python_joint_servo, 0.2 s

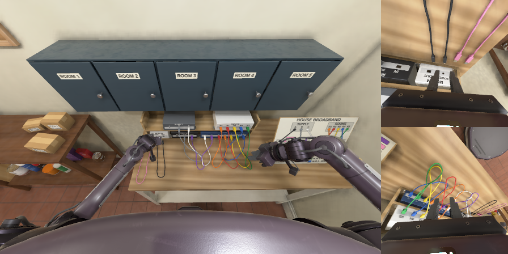R joints -22 64 11 118 -65 -14 57, 404 -309 183, 32 32 -89, -70 72 0, 25. L joints 4 27 -26 95 -6 -58 49, 553 226 82, 57 10 -82, -17 99 0, 25. Torso joints 785. Base. Head 0 52. Camera 129 -1 769, 61 0 -79, 0 -100 0
right.servo_j([-0.385, 1.115, 0.193, 2.053, -1.131, -0.244, 0.988])
right.gripper.move(0.025)
left.servo_j([0.072, 0.477, -0.448, 1.654, -0.104, -1.018, 0.851])
left.gripper.move(0.025)
torso.move(0.785)
base.move(0.000, 0.000, 0.000)
head.move(-0.001, 0.907)

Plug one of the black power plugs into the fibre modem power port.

right.servo_j([-0.382, 1.115, 0.190, 2.051, -1.131, -0.244, 0.988])
left.servo_j([0.117, 0.448, -0.474, 1.535, -0.081, -0.951, 0.840])
